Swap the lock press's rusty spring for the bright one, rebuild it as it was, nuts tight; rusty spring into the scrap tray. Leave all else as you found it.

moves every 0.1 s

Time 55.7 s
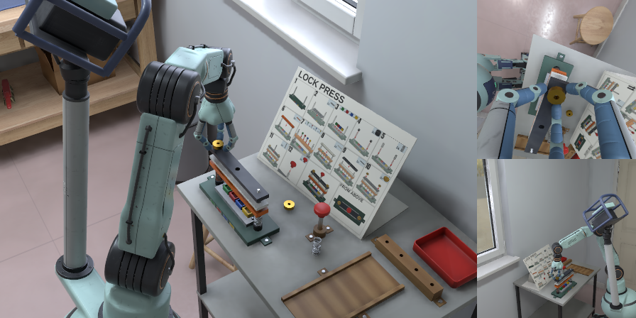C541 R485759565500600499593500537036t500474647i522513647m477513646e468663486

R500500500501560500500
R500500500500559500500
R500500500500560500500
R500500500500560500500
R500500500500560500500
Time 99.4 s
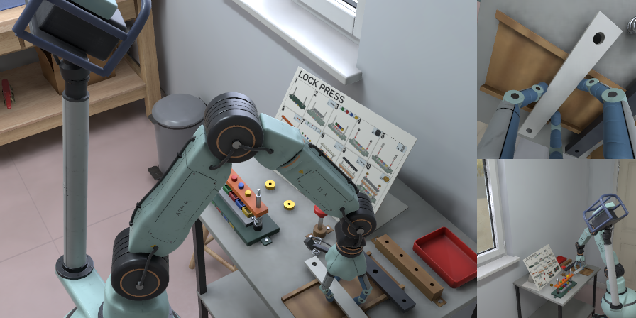C541 R558794470495600498585505552058t500475650i536523648m462520647e498671470

hold
hold
Rt500513495i501499499m501501499
R500500500t500504499i500499500m501500500
R501500500t500499500i501500500m499500500
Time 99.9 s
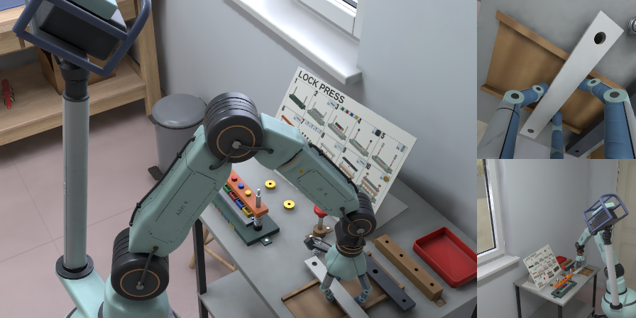C541 R558794470495600497585506552060t500476650i537525647m462523647e498671470

R502500501t500495500i502500500m496499500
R502500501t500494499i504501500m494500500
R502498501t500475496i514506499m484508499
R501491501502500497500i511504499m489507499
R499484502503500495500t500485497i505501499m495504499
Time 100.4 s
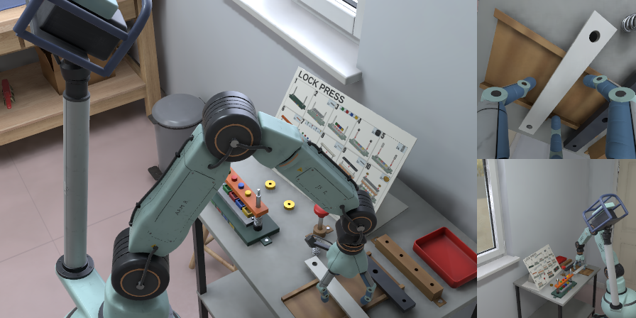C541 R559792471498600499585502552092t500452647i548529647m449528647e497671470

R494476508t500498499i497497500m504499500
R487471516501500499500t500503500i493495500m507497500
R479475525i493495500m509496500
R473481533m507496500
R470486538t500501500
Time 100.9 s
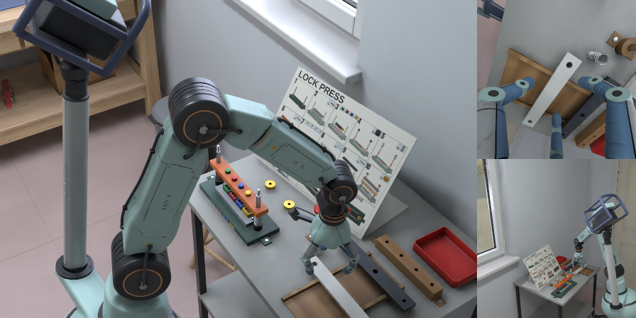C541 R549779483500600500585500552079t500453647i541523647m458524646e482664471

R469489539
R469490538
R469490538
R469490539
R470490538
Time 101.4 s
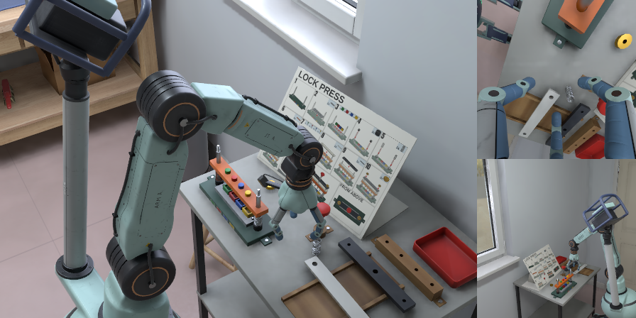C541 R532773504501600499585500552077t500454647i540523647m460523647e470660471

R470490538
R469490539
R469490539
R470490539
R470490539
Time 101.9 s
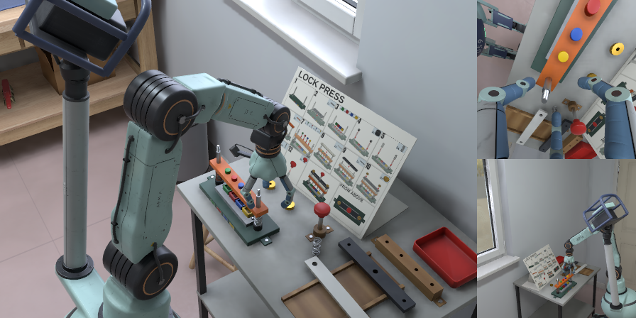C541 R516768525501600499585500552077t500454647i540523647m460523647e466659470

R469491539
R469494539
R471499537
R478509528
R487517518
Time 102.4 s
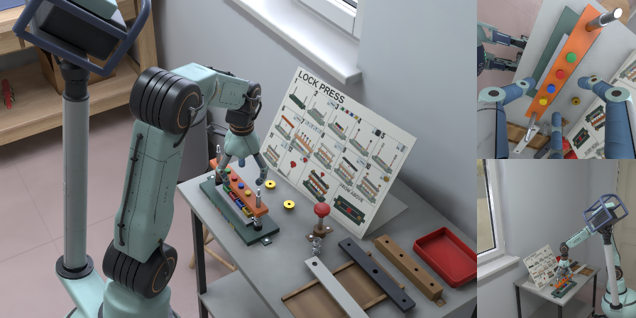C541 R501768543501600499585500552077t500454647i540523647m460523647e468660475

R493520508
R496519501
R497515498
R497510497
R498505498
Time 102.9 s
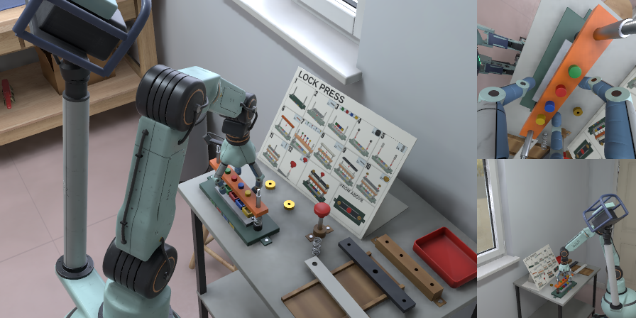C541 R499776544500600500585500552077t500454647i540523647m460523647e469662479

R499502499
hold
hold
Rt500514501i495497500m505496500
Rt500508504i493495500m508495500
Rt500512502i491494500m510493500
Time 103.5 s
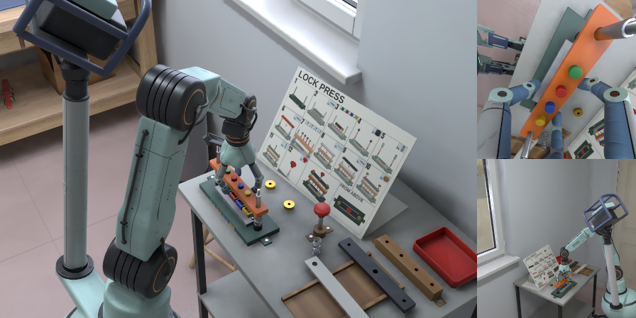C541 R499776544500600500585500552068t500463648i538523647m462522647e470662479

Rt500514500i491493499m509493499
Rt500517498i494494499
Rt500517497i498495499m502495498
Rt500517496i502496499m498496498
Rt500518495i505496498m494495498
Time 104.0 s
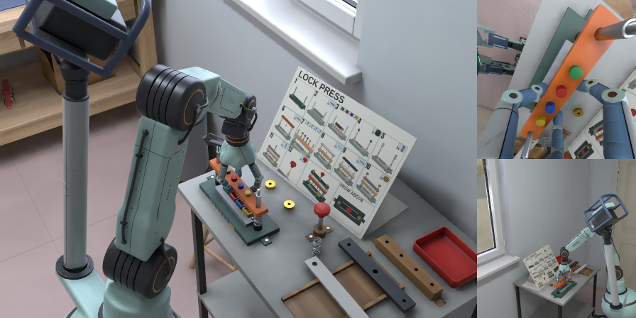C541 R499776543500600500585500552055t500476649i534523647m466523646e470662479

hold
Ri504498501m496498501
Ri506496502m495496502
Ri506493502m495493502
R501498501i506490501m495490502
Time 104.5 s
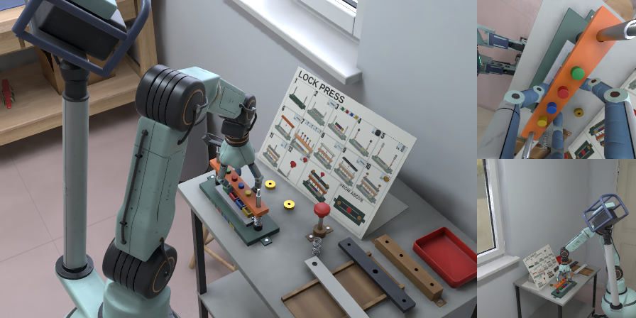C541 R499776543500600500585500552060t500478649i539525648m462525647e469662479

R501490501499500503500i503488500m498488501
R501480501497500505500i500487499m500487500
R500469500
R500461500
R499458499
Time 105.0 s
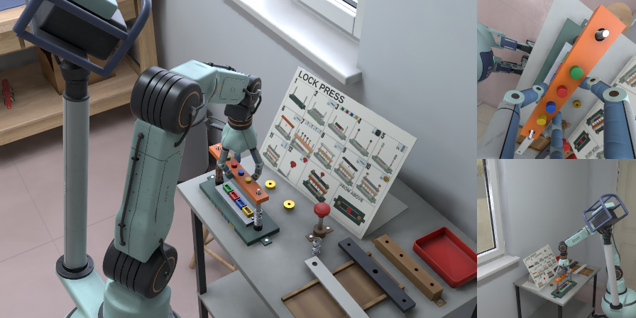C541 R499762544496600497585505552060t500476650i540523648m461523649e468660476

R500460498
R501464492
R503471483
R506485468
R509500456
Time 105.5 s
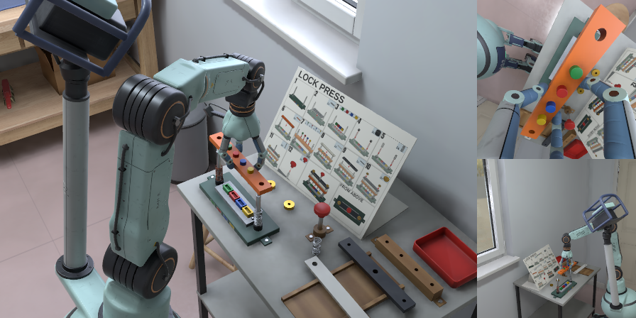C541 R501748533496600497585505552060t500476650i540523648m461523649e462658465

R511511452
R513517452
R514519453
R516519454
R518519455
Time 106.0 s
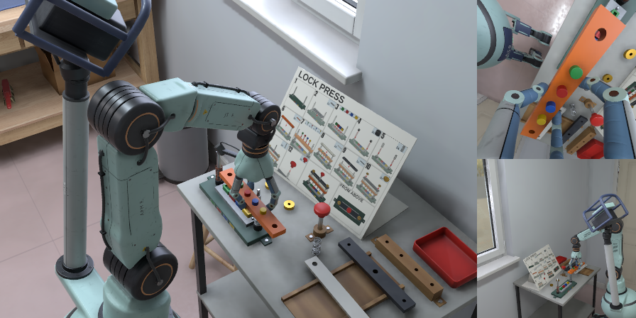C541 R508758507495600498585505552060t500476650i540523648m461523649e453656458

R519520455
R521520455
R523520455
R525520457
R527519459
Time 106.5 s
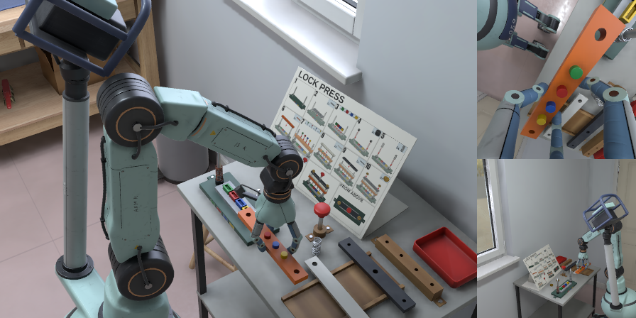C541 R520769484495600498585505552060t500476650i540523648m461523649e453657464

R528519459
R529519460
R531520460
R531521462
R526523470
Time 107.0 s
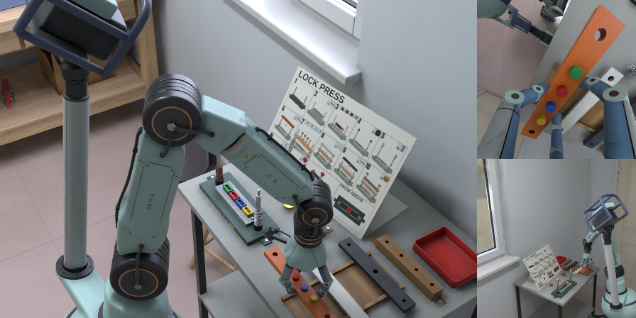C541 R534779464495600498585505552060t500476650i540523648m461523649e471660468

R520524479
R511523489
R504521497
R500518500
R500514500
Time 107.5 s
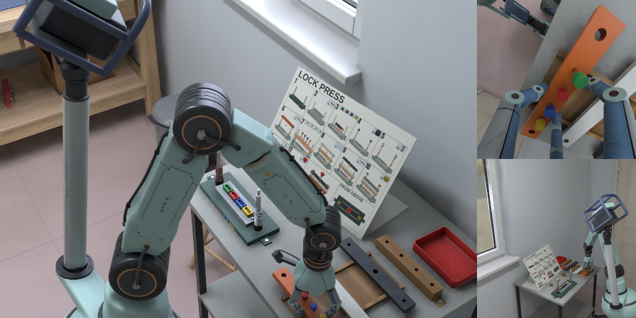C541 R540792459495600497585506552060t500476650i540523648m461523649e484664467

R500507500
hold
hold
hold
hold
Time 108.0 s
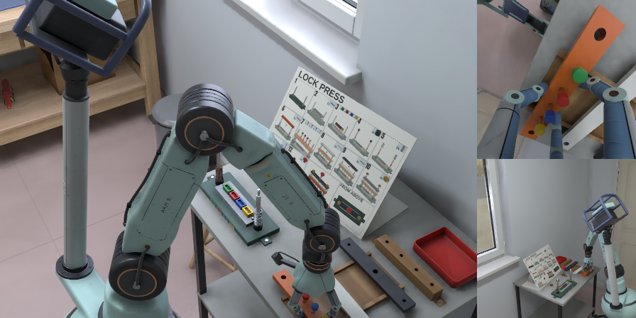C541 R540793459496600497585505552060t500476650i540522648m461523649e485665467

R500500500t500514495i498499499m501499498
Rt500506498i499500499m501500499
R501500501t500499500i501500500m499500500
R502500501t500496500i503499500m497499501
R502500501t500494500i505500501m495500501
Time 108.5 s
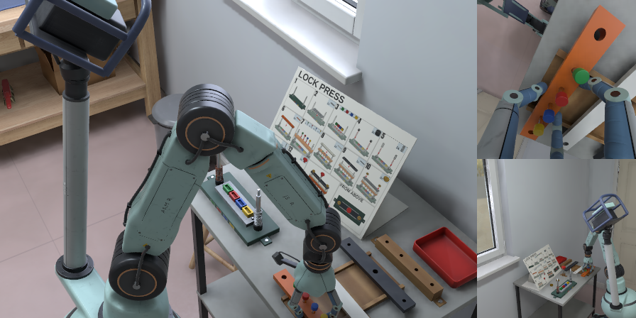C541 R540793459495600497585505552065t500473650i541524647m460524648e486665467

R502498501t500479497i513506500m488505499
R502490501500500499500t500474495i512507499
R501481501501500498500t500483497i506504499m496502498
R500471500502500497500t500496499i498499499m503498499
R499466502502500497500i494496499m507496499
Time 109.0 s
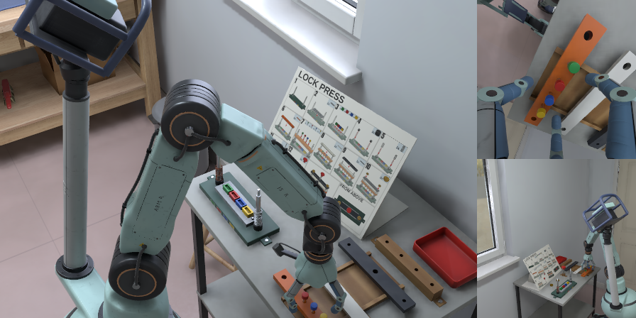C541 R541786459498600499585502552093t500451646i551529647m452527647e479662467

R497470511i492495500m508496500
R494478522t500502500i492495500m506497500
R491484536501500500500t500501500
R487488545i496498500
R484491549
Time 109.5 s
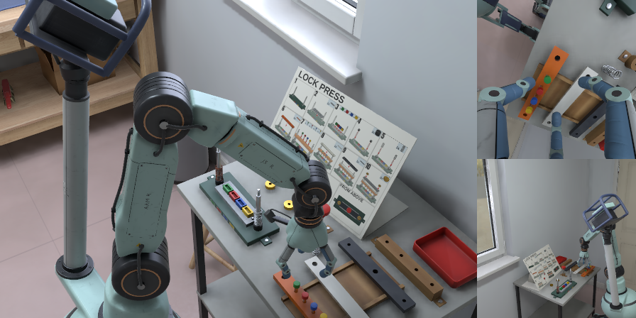C541 R536773476500600500585500552077t500454647i541523647m460523647e467659468

R484492548
R483492548
R482492548
R480492548
R480492547
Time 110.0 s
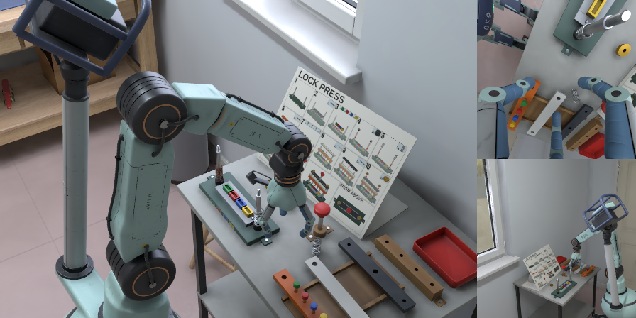C541 R527769500500600499585500552077t500454647i540523647m460523647e462658467

R478492546
R477492546
R476491546
R475492545
R474492545
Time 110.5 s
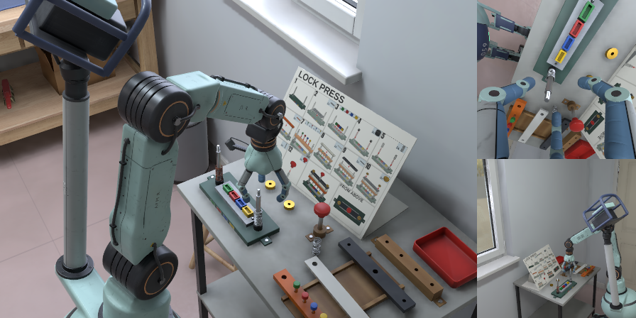C541 R513764527501600499585500552077t500454647i540523647m460523647e464658468

R474492544
R473492543
R471492542
R470492542
R470492541
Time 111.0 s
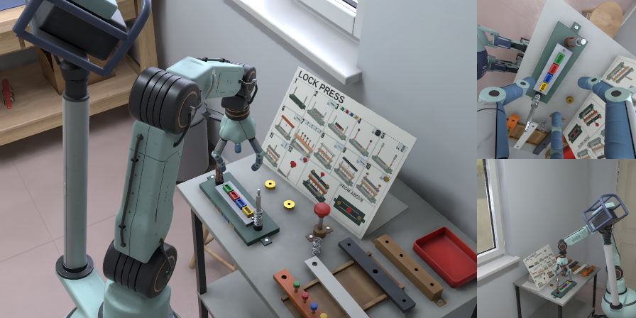C541 R498759550501600499585500552077t500454647i540523647m460523647e467660475

R470493539
R471493536
R477495527
R486497516
R494498507
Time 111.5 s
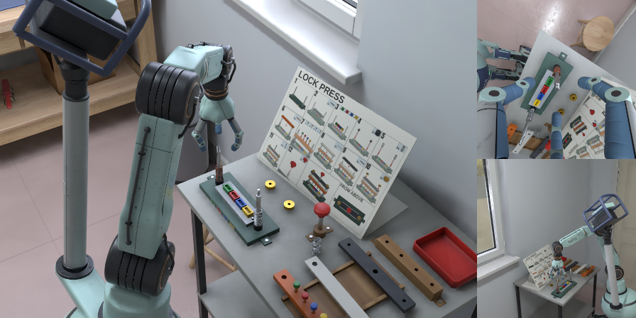C541 R486756564501600500585500552077t500454647i540523647m460523647e468663484

hold
R500500500
hold
R500502500t500505500i496497500m504497500
R500512500
R500525500t500505500i496497500m504497500
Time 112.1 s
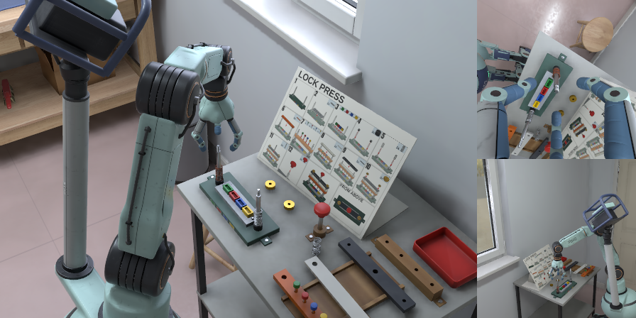C541 R485758565500600500585500552071t500457647i538521647m462522647e468663485

R501538500t500505500i495498500m505498500
R501547500t500505500i495498500m505498500
R500542501t500505500i495498500m505498500
R499531501t500505500i495497500m505497500
R500516499t500505500i495497500m505497500
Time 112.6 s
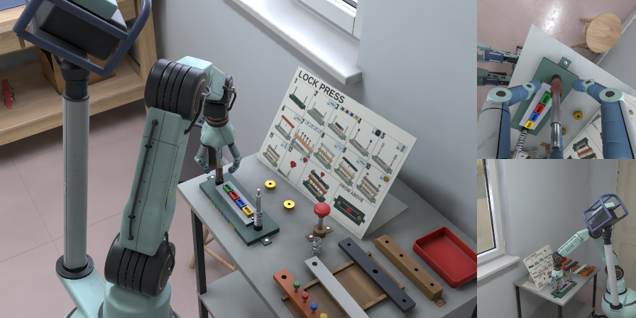C541 R485779565500600500585500552057t500464647i532518647m468519647e470667494

R500505499t500506500i495497500m505497500
Rt500505500i495497500m505497500
Rt500506500i495497500m505497500
Rt500505500i495497500m505497500
Rt500505500i495497500m505497500
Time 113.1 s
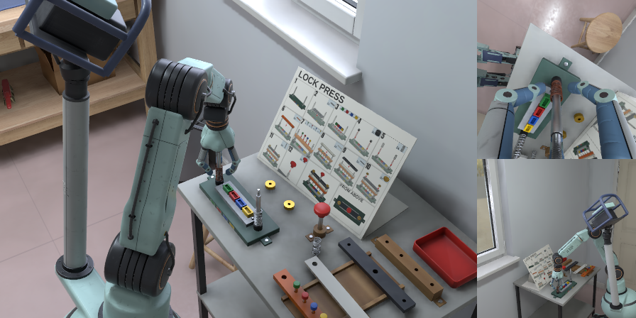C541 R485780565500600500585500552040t500473647i524514647m476514647e471667494

Rt500505500i495497500m505497500
Rt500505500i495497500m505497500
Rt500505500i495497500m505497500
Rt500505500i495497500m505497500
Rt500505500i495497500m505497500
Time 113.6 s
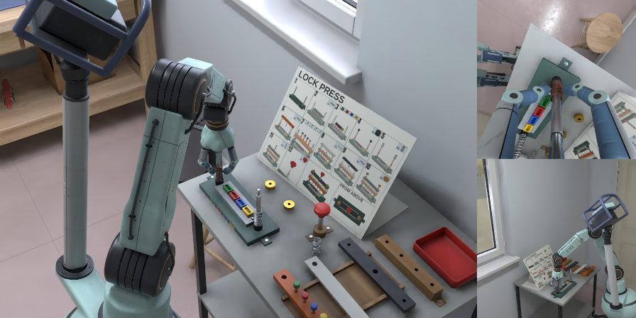C541 R485780565500600500585500552024t500480647i517510647m483510647e471667494

Rt500505500i495497500m505497500
Rt500505500i495497500m505497500
Rt500502499i497498498m503498498
Rt500505497i493496496m507496496
Rt500508495i489494493m511494493
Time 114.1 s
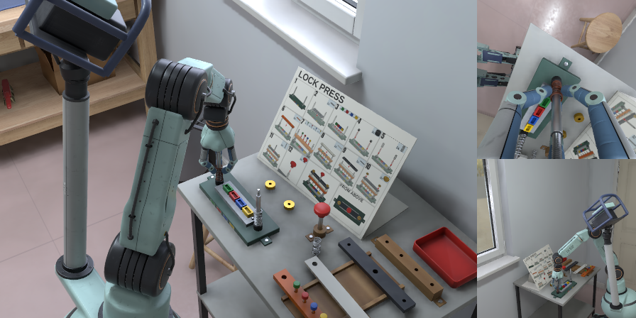C541 R485780565500600500585500552017t500483647i514508647m486508647e471667494

Rt500509495i488493493m512493493
hold
Rm511494494
hold
hold
R500492500
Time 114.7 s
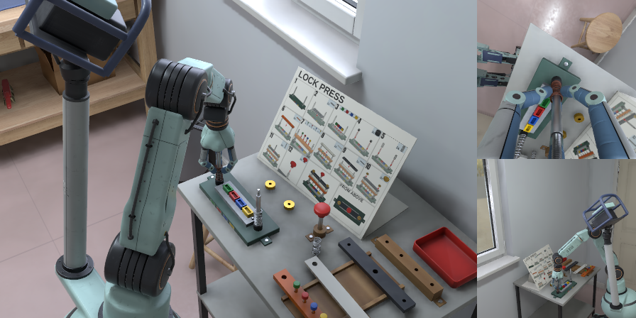C541 R485780565500600500585500552016t500484646i514508646m486508646e471667494

R500482500
R500469500
R500458500
R500452500
R500451500
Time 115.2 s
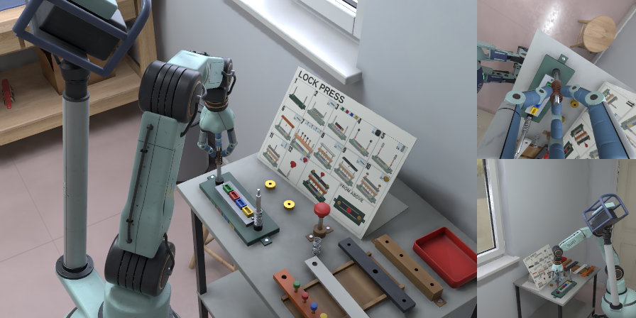C541 R486762565500600500585500552016t500484646i514508646m486508646e468664486

R500455500
R502461499
R510472493
R519484485
R531498477
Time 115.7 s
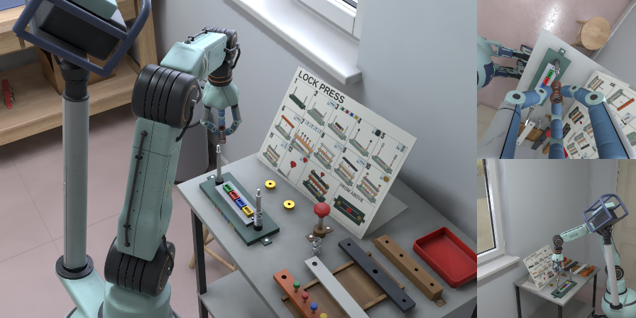C541 R490744562500600500585500552016t500484646i514508646m486508646e467661479

R541506472
R546509469
R547510470500500499500
R546510471500500498500i490493495m510493495
R546510472
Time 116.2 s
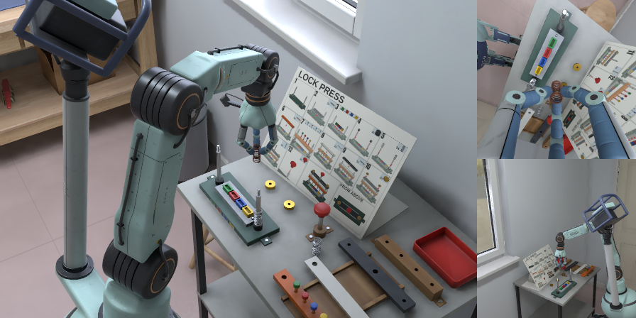C541 R511748547500600501585500552016t500484646i513508646m487508646e468660475

R547510472
R547510473
R548510474
R549511474499500498500
R549511476
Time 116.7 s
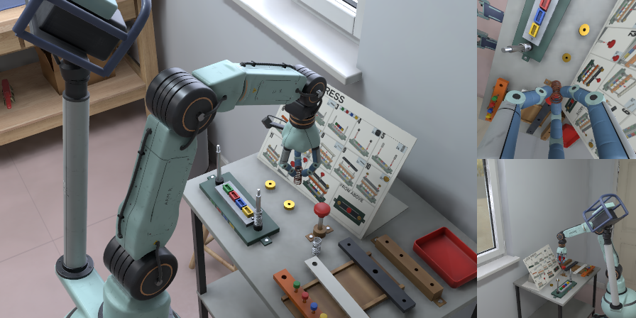C541 R539754531501600501585499552016t500484646i513508646m486508647e475663477

R550510476500500498500
R550510477
R550510478
R551511479
R551511480i491492495m511494494
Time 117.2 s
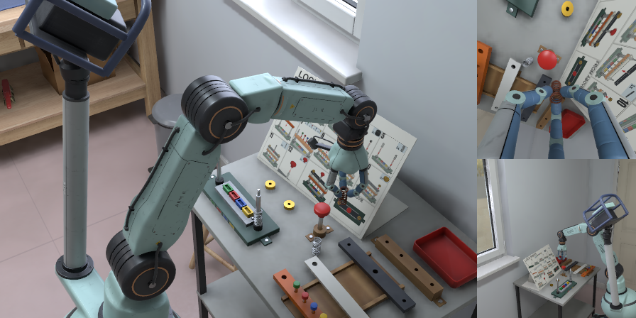C541 R567759518502600501585498552016t500484646i513508646m486508647e491670481

R551510481500500498500
R552510481
R552510482
R552511483
R552511484500500498500
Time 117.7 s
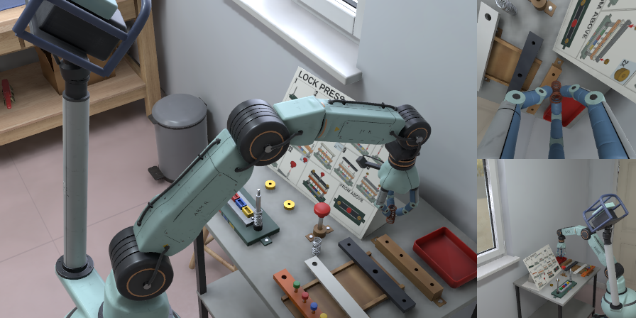C541 R595765508503600501585497552016t500484646i513507646m487508646e512685481

R551511485
R550516486
R545522488
R529522493
R514519497
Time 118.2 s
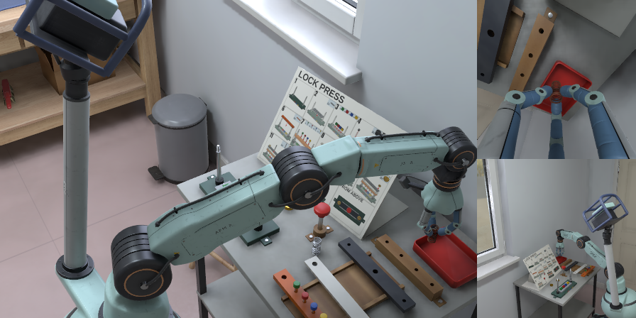C541 R619775501504600501585496552016t500484646i513507646m487508646e532713479

R504509500
hold
R500500501500500499500
hold
R500500500
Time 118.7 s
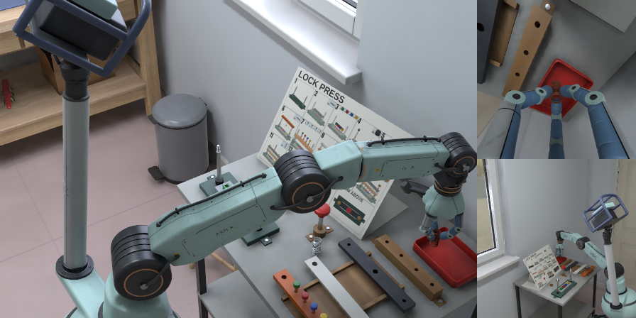C541 R620777501505600501585495552016t500484646i513507646m487508646e532714479

R500501500
R500506500
R500513500
R501519500
R500522500
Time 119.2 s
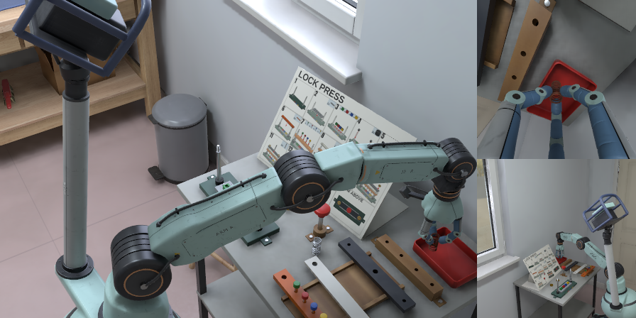C541 R620783501505600501585495552016t500484646i513507646m487508646e532715479

R500518500
R500512500m510493494
hold
R500502500
R500501500
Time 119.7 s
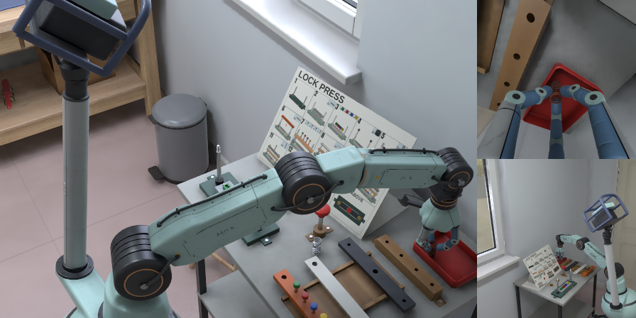C541 R620788501505600501585495552015t500484646i513507646m486507646e533715479

hold
Rt500507498i493494496m507495497
Rt500502499i498498499m502498499
R500500500t500499500i501501500m499501500
Rt500497500i503502500m498502500
R500498500t500495500i504502500m496502500
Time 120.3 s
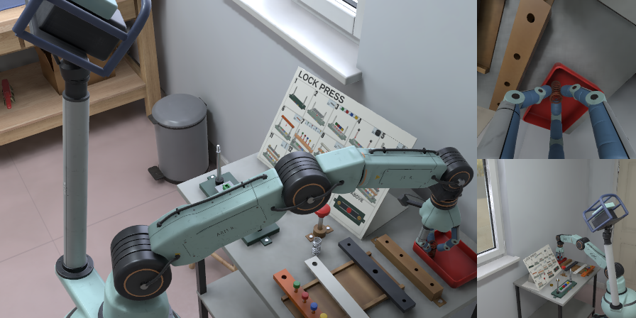C541 R620788501505600501585495552019t500482646i515508647m485509646e533715479

R500490500t500487500i512507500m489506500
R499481499t500491500i510506500m491505500
R491480493500497500500i507504500
R480485486500493500500
R468490480499491501500m499501500
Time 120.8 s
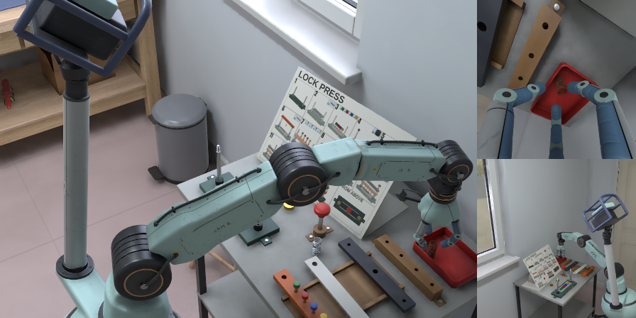C541 R616781498505600501582495557041t500471646i525514647m475514646e528706478

R457496477499489501500
R452500479499488501500
R448501482499488502500
R447502489499488502500
R447502496499489502500
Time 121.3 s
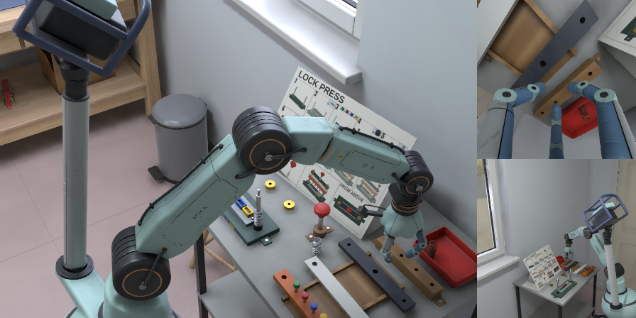C541 R593780489504600501570497571042t500471646i525514647m475514647e509681474

R447502503499489502500
R448502509499488502500
R449502516499488502500
R451502522499488502500
R456502526499489502500
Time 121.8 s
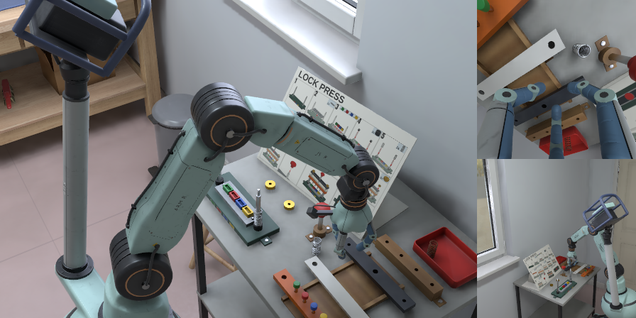C541 R562780494502600500551499586042t500471646i525514647m475514647e491669475

R461502527500490502500
R471501522500492502500
R483500515500495501500
R492501507500497501500
hold
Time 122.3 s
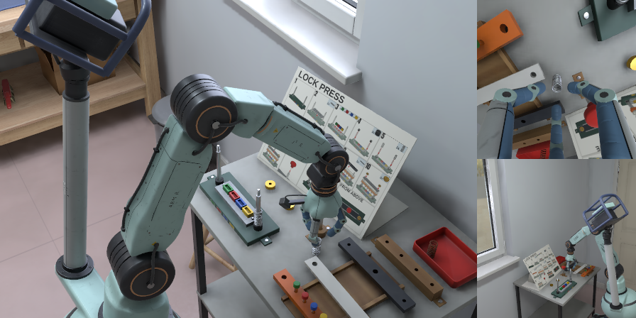C541 R549781504501600499539500592042t500471646i525514647m475514647e484666477

hold
hold
R500506500t500505500i495498500m504498500
R500513501
R500516501t500505500i495498500m504498500
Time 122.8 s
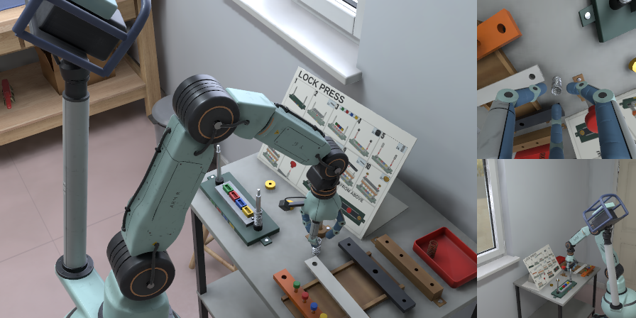C541 R549784504500600500539500592036t500475647i522513647m477513647e486667477

R500516500t500505500i496497500m504498500
R499509499t500505500i496497500m504498500
R500503500t500505500i496497500m504498500
R500500500t500505500i495497500m504497500
Rt500505500i495497500m504497500
